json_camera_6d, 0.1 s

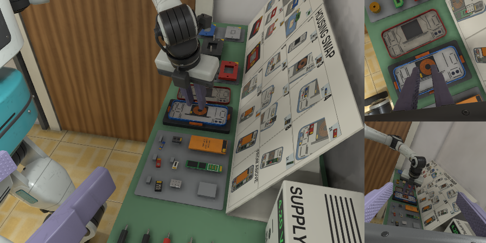R -129 50 286, 43 -55 71, 87 5 -49, 128. L 35 -50 775, 17 48 86, 90 28 -33, 22. Camera 533, 0 -74 -67
{"right": {"position": [-0.129, 0.050, 0.286], "rotation": [-0.231, -0.834, -0.502, 0.872, 0.051, -0.487], "gripper": 0.128}, "left": {"position": [0.035, -0.050, 0.775], "rotation": [0.396, -0.833, 0.387, 0.903, 0.276, -0.331], "gripper": 0.022}}

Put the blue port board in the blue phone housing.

{"right": {"position": [-0.129, 0.050, 0.287], "rotation": [-0.231, -0.834, -0.502, 0.872, 0.052, -0.487], "gripper": 0.128}, "left": {"position": [0.026, -0.044, 0.764], "rotation": [0.521, -0.791, 0.320, 0.821, 0.363, -0.440], "gripper": 0.020}}
